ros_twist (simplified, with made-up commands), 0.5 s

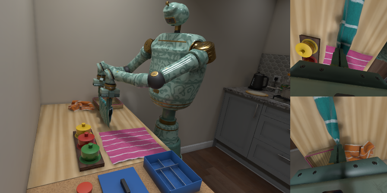R 397 -337 149, 4 -1 -100, 99 -14 5, 2. L 436 -87 147, 3 -1 -100, -99 15 -3, 2. Base. Camera 854 856 537, -57 -78 -28, -82 56 10

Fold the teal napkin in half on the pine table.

right_twist: {linear: {x: -0.064, y: 0.010, z: -0.054}, angular: {x: -0.02, y: -0.11, z: 0.00}}
right_gripper: {position: 0.000}
left_twist: {linear: {x: -0.064, y: 0.009, z: -0.054}, angular: {x: -0.02, y: -0.09, z: 0.00}}
left_gripper: {position: 0.000}
cmd_vel: {linear: {x: 0.000, y: 0.000}, angular: {z: 0.000}}
